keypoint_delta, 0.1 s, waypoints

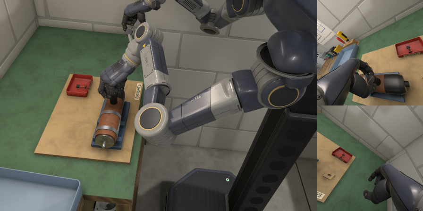R -56 631 1058, -6 100 1, -99 -6 14, 17, tips 15 25 124, 15 70 126, 7 44 74, -10 40 66, -21 39 59. L -102 695 763, 0 100 0, 91 0 40, 22, tips 15 -28 124, 24 -65 125, 6 -65 125, -10 -40 63, -21 -40 56. Base. Camera 1685, 5 70 71, 100 -8 0

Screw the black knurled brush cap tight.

R500500500495500501504500500t500500500i500500500m500500500r500500499l500500500 L500500500487501476511501524t501476492i499512497m500512496r500500496l501499497 B500500500
